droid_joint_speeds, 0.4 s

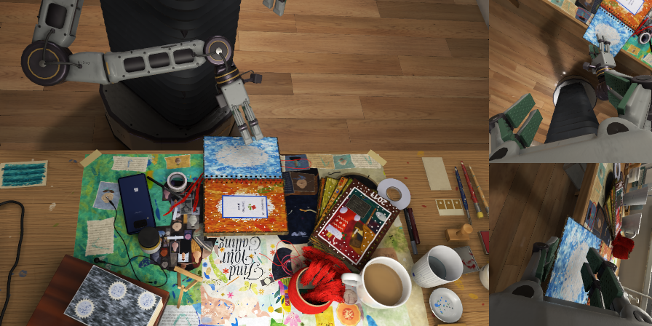R joints 20 51 -45 124 3 -77 2, 572 -247 28, 74 -17 -65, 50 -50 71, 52. L joints 114 10 -90 83 -67 97 -105, 500 -90 344, 0 0 -100, 0 -100 0, 112. Torso joints 251. Camera 890 -808 1028, -24 42 -88, 75 66 11

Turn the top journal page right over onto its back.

[-0.02, -0.02, -0.02, -0.02, -0.05, 0.01, 0.02, 0.51, 0.00, 0.00, 0.00, 0.00, 0.00, 0.00, 0.00, 0.00, 0.000]
